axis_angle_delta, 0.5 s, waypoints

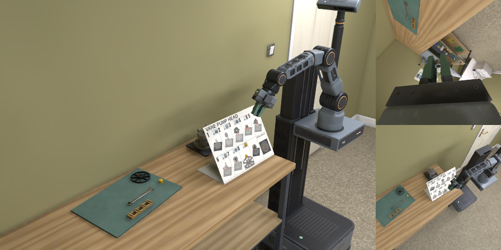R 9 -606 373, -5 -62 -78, 56 63 -54, 12. Base. Camera 1026 -1895 1097, -68 59 -43, 66 75 -2

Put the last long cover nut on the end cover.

position: -0.2 0.0 0.0; rotation: -0.05 -0.95 0.30 0.1; gripper: 0.0
base: -13.6 0.0 0.1
